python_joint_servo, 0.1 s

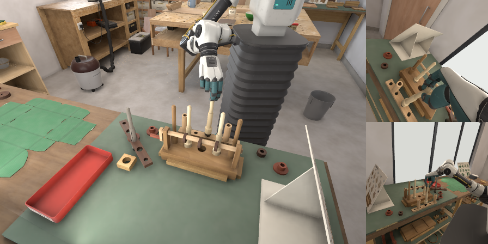R joints -1 39 127 32 -77 17, 437 -324 226, 9 1 -100, 99 11 9, 6, tips 15 37 124, 24 57 125, 6 58 125, -10 43 56, -22 41 51. Torso joints 447. Base. Camera 1037 -431 607, -76 0 -65, -1 100 1
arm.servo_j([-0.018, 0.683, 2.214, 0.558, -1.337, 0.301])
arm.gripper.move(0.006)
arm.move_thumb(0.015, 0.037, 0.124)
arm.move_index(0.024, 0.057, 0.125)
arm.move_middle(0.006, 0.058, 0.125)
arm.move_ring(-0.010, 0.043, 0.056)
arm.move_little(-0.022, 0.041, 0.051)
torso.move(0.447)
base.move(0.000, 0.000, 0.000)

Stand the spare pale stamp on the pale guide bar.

arm.servo_j([-0.030, 0.667, 2.207, 0.543, -1.325, 0.290])
arm.gripper.move(0.000)
arm.move_thumb(0.015, 0.045, 0.121)
arm.move_index(0.023, 0.054, 0.124)
arm.move_middle(0.006, 0.053, 0.123)
arm.move_ring(-0.011, 0.042, 0.057)
arm.move_little(-0.021, 0.041, 0.051)
